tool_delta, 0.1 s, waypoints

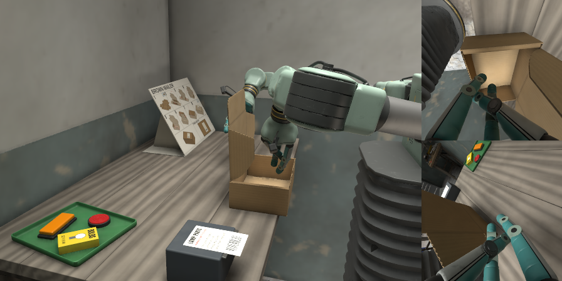R 73 307 1188, -44 62 -65, 16 77 62, 28, tips 0 34 130, 13 12 155, -13 7 155. L 174 336 894, -4 95 32, -98 2 -17, 30, tips 0 -34 129, 13 -13 155, -15 -8 156. Base. Camera 1286, 0 29 96, 100 0 0

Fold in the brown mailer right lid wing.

R501499501499501501501t500500500i500500500m497502501 L488494545495516446501t500500500i500500500m500500500
